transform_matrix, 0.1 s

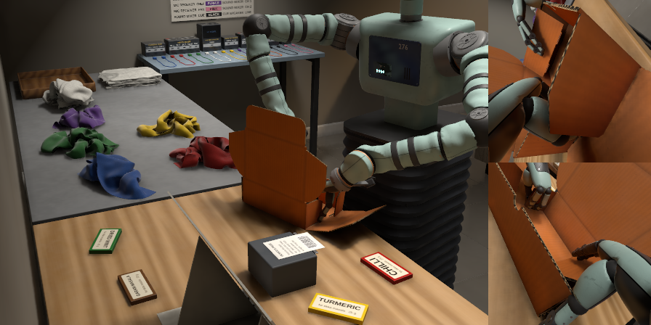R 455 -113 43, 13 18 -98, 82 54 21, 81, tips 11 -18 100, 18 96 101, 4 101 103. L 503 94 15, 35 1 -94, -18 98 -5, 0, tips 11 -22 104, 17 -32 101, 4 -32 102. Base. Camera 1447 1009 686, -57 -74 -37, -79 62 -2
right matrix: -0.562 0.817 0.131 0.455 0.824 0.538 0.179 -0.113 0.076 0.208 -0.975 0.043; gripper: 0.081; thumb: 0.011 -0.018 0.100; index: 0.018 0.096 0.101; middle: 0.004 0.101 0.103
left matrix: -0.920 -0.182 0.348 0.503 -0.189 0.982 0.012 0.094 -0.344 -0.055 -0.937 0.015; gripper: 0.000; thumb: 0.011 -0.022 0.104; index: 0.017 -0.032 0.101; middle: 0.004 -0.032 0.102
base: 0.000 0.000 0.000

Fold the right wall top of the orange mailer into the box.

right matrix: -0.559 0.820 0.124 0.454 0.826 0.536 0.173 -0.110 0.076 0.199 -0.977 0.041; thumb: 0.014 -0.015 0.101; index: 0.018 0.092 0.103; middle: 0.003 0.101 0.103
left matrix: -0.921 -0.181 0.345 0.502 -0.191 0.982 0.005 0.093 -0.340 -0.062 -0.939 0.012; thumb: 0.017 -0.049 0.094; index: 0.015 -0.019 0.094; middle: 0.005 -0.024 0.095
